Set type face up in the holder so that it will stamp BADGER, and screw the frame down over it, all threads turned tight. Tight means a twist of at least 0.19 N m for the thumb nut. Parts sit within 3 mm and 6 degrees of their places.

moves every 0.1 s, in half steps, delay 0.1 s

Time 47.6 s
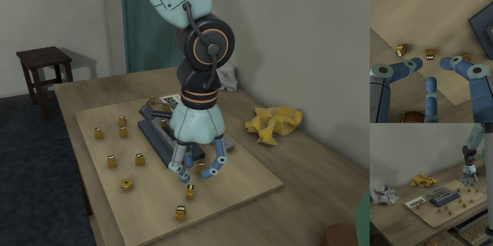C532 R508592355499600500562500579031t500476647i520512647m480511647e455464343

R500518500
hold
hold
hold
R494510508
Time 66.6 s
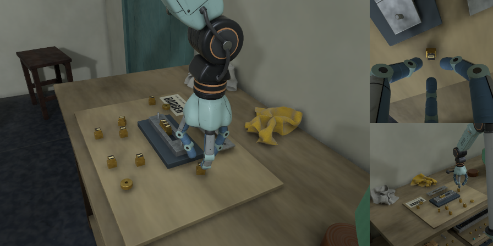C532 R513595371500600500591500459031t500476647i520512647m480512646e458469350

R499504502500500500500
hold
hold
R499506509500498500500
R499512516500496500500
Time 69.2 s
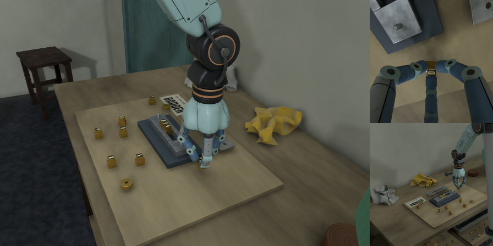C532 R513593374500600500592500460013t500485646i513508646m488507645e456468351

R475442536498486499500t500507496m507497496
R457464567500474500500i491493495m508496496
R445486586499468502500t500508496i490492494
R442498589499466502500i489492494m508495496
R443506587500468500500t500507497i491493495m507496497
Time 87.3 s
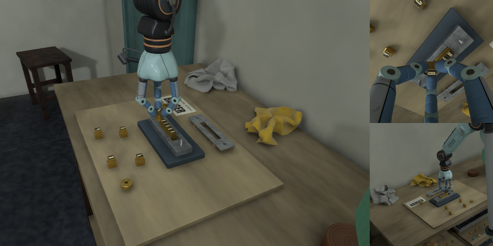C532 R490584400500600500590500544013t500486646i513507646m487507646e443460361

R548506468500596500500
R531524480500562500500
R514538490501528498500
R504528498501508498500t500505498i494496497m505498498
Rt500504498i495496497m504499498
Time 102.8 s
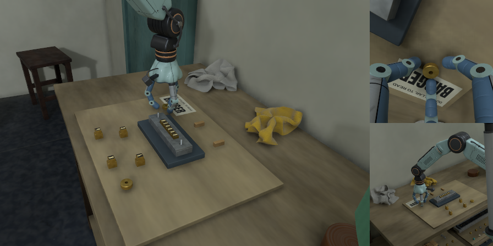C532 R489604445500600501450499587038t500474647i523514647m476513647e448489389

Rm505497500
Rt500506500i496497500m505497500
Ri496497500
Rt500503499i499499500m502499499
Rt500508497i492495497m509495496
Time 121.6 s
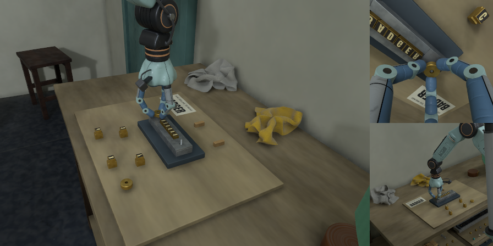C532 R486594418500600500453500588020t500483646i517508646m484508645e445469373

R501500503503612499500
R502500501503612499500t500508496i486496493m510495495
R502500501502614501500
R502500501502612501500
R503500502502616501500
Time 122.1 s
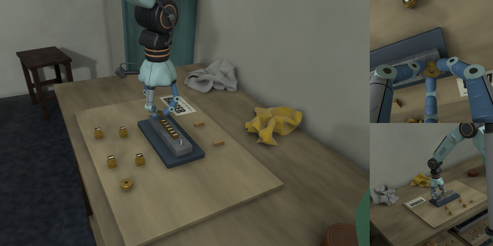C532 R485595418500600500554500584020t500483645i516508646m484508645e445469373

R503500502502614501500t500509496i485496493m512495494
R502500501502614501500
R502500501501614498500t500510496i484496493m513494494
R502500501501614498500
R503500499502614501500
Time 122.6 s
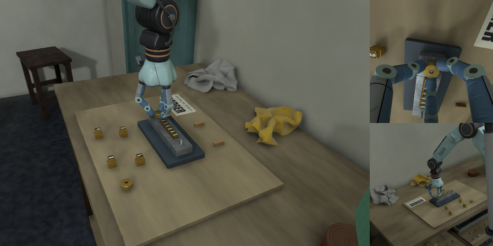C532 R485595418500600500600500493020t500483645i516508646m484509646e445469374

R503500499502612501500
R503500499502614501500t500509496i486496493m513494493
R503500499502612501500t500508496i486497494m512494494
R503500499500612500500
R501500498500606500500i487497494m511495494
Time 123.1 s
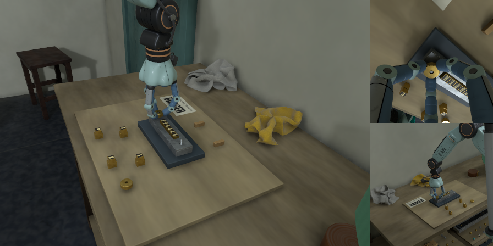C532 R486595418499600500543500409020t500483645i515508646m483509646e445470374

R501500498501566498500t500507497
R501500498501524498500m512494494
R500500500500504500500t500508497m513494494
Rt500508496i486496493m514494493
hold
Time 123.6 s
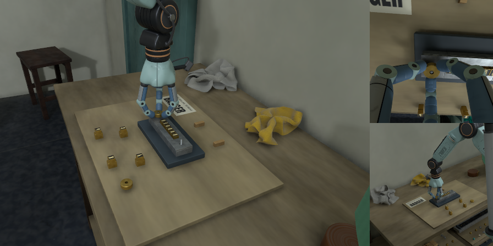C532 R486595418500600500503500400020t500483645i515509646m483509646e445470373

Rt500506497i490497495m511495495
R501498498t500502500i496499499m504498499
R501496498t500499500i501500500m499500500
R501494498t500497500i503502500m497502500
R500492500500492500500t500496500i503502500m497502500
R500494500500454500500
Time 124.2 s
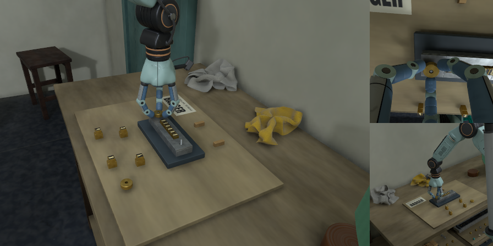C532 R486594418500600500506500400026t500480646i518510646m480510646e445469373

R500498500498410499500t500497500i503502500
R500500500498390499500t500497500m499501500
R499500502498388499500i502502500
R500500500498388499500t500498501
R500500500500384500500
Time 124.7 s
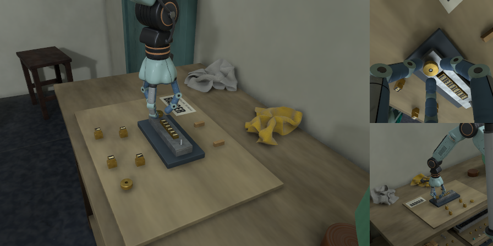C532 R486593418500600500585500447032t500476646i521512646m479512646e445469373

R500500500499386502500m500501501
R500500500498388499500i501500500
R500502500498386499500
R500500500498386499500
R500500500498386499500
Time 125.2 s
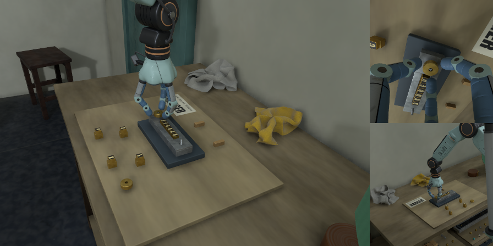C532 R486593418500600500587500550034t500475647i522512646m479513647e445469373

R500500500498388499500
R500500500497386501500
R500500500497386501500
R500500500500388500500
R500500500500388500500
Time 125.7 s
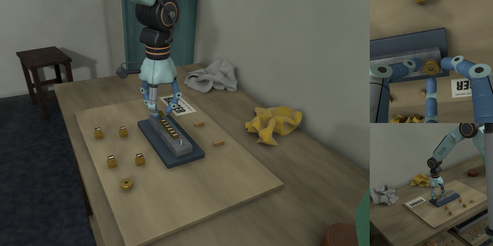C532 R486593418500600500500500600034t500475647i522512646m479513647e445469373

R500500500498386499500
R500500500498386499500
R500500500498386499500
R500500500498386499500
R500500500498386499500
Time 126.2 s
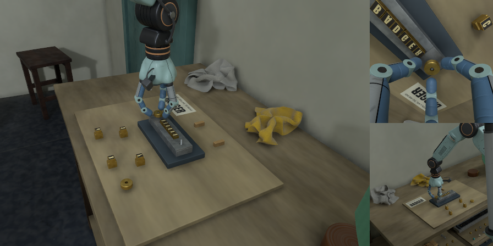C532 R486593418500600500412500547034t500475647i522512646m479513647e445469373

R500500500498388499500
R500504500498388499500
R500508500500394500500
R500506500500434500500
hold
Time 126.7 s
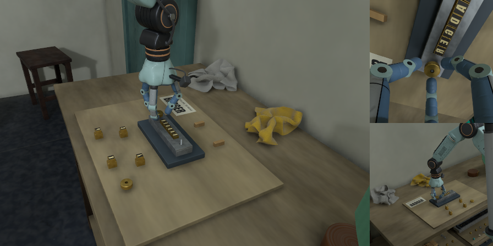C532 R486594418500600500409500459034t500475647i522512646m479513647e445469373

hold
R500500500500500500500
hold
Rt500505500i497498501m505497500
hold
Rt500505500i496498500m505497499
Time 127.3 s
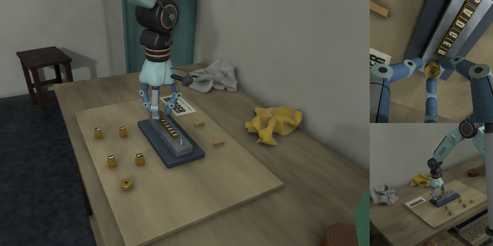C532 R486594418500600500410500457028t500479647i520511647m482511647e445469373

Rt500501500i498499499m502499499
Rt500504498i494497497m506496497
Rt500507497i490494495m510494495
Rt500510496i487492494m514492493
R500500500t500507497i490494496m511494495
Ri491495496
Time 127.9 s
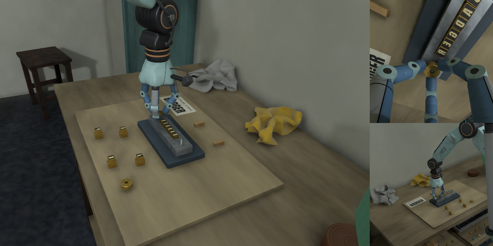C532 R486595418500600500409500458020t500483646i516509646m485509646e445469373

Rt500505498m510495496
R500500500500508500500i492496496m509495496
R500500500500548500500t500504498i493496497m509496496
R500500500502590501500m508496496
R500500500502610501500m508495496
R500500500502612501500t500505498i491497496m508494496
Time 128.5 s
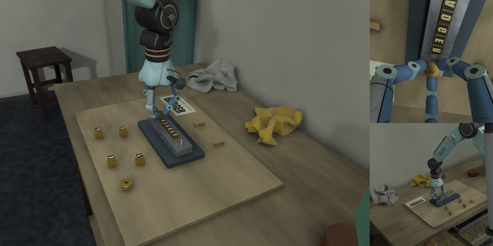C532 R486595418500600500400500502020t500482646i517508646m485509646e445469373

R500500500500612500500t500507497i489497495m509493495
R500500500500612500500m510493495
R500500500502614501500
R500500500502614501500
R500500500502612501500
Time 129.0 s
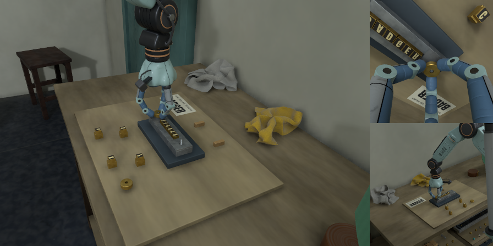C532 R486595418500600500452500588020t500482646i517508646m485509646e445469373

R500500500502616501500
R500500500502614501500
R502500501502614501500
R501500503502614501500
R501500503500614500500
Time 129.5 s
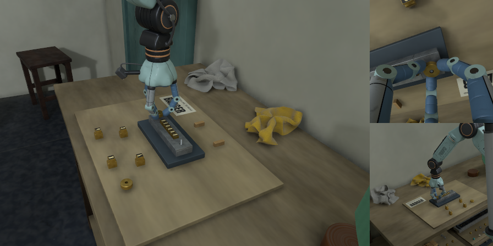C532 R486595418500600500554500584020t500482646i517508646m485508646e445470373

R501500503500614500500
R502500501503614499500
R502500501503616499500
R502500501502616501500
R502500501502612501500
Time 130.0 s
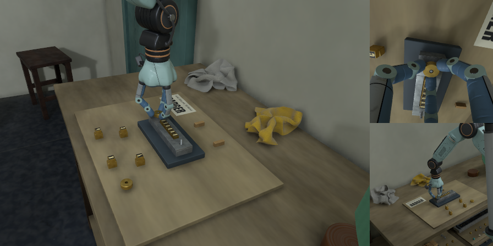C532 R485595418500600500600500493020t500482646i516508645m485508646e445470374

R502500501503612499500
R502500501501614498500
R502500501500612500500
R502500501502614501500
R502500501503606499500
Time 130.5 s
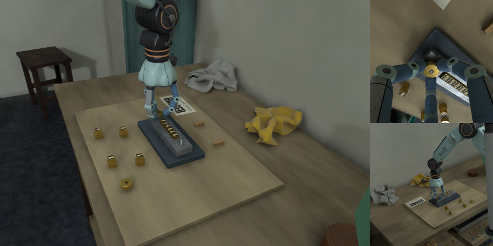C532 R485595418500600500543500410020t500482646i516509645m485508646e445470373

R502500501501568498500
R502500501500524500500
Ri491497496
hold
Rt500505498i493498497m508495496
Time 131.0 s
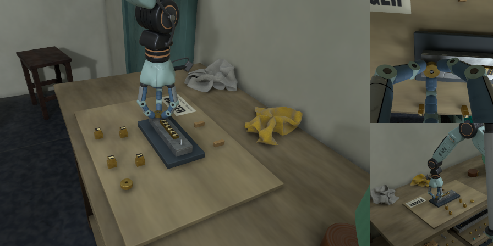C532 R485595418500600500503500400020t500483646i516509645m484509646e445470373

Rt500502499i498499499m503498499
R503496499t500499500i501500500m499500500
R503494499t500497500i503501500m497501500
R500492500500492500500t500495500i504502500m497502500
R500494500500452500500i503502500
R500498500498410499500m498502500
R500500500498392499500m498502500
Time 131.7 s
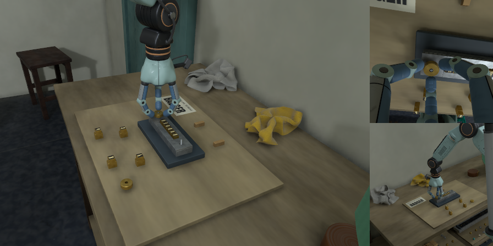C532 R486593418500600500527500404029t500477646i520511646m481511647e445469373

R500500500498386499500t500498501i501501501
R500500500500386500500
R500500500500386500500i501501501
R500500500498388499500i501501500
R500500500498386499500
